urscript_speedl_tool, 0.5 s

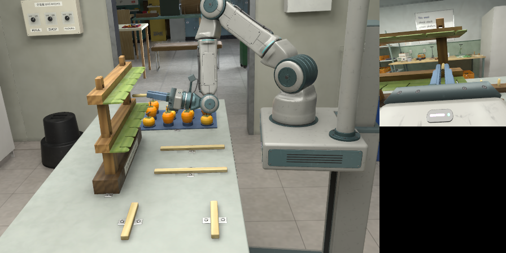R -166 387 1348, -98 -21 3, 4 0 100, 9. Base. Camera 581, -2 36 93, 100 5 0

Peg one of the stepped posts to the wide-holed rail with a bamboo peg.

speedl(in_tool([-0.044, 0.001, 0.017, 0.01, -0.01, 0.01]), a=5)
rq_move(254)
set_base([0.000, 0.000, 0.000])
